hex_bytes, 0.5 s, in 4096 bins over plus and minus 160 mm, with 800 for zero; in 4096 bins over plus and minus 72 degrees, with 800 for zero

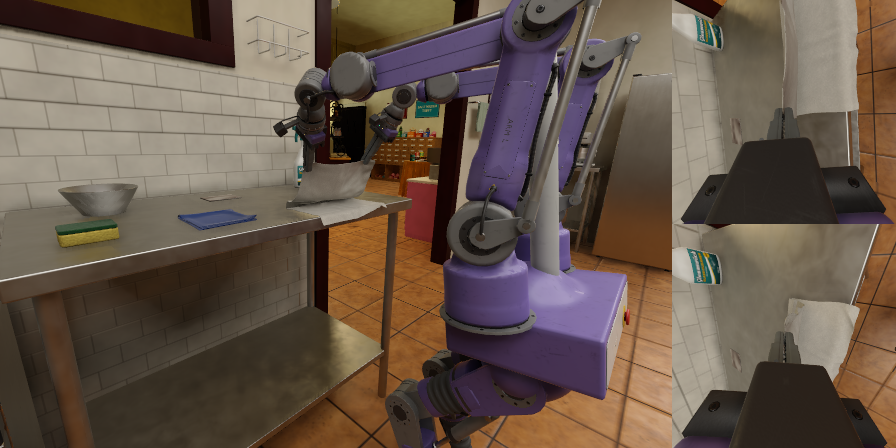R 99 54 1075, -41 81 42, 56 59 -58, 2. L -79 66 906, -11 75 65, 57 59 -58, 2. Camera 1102, 0 25 97, 100 -2 0

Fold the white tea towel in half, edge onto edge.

8007FF7FC800800800FFF800800800800800800FFF
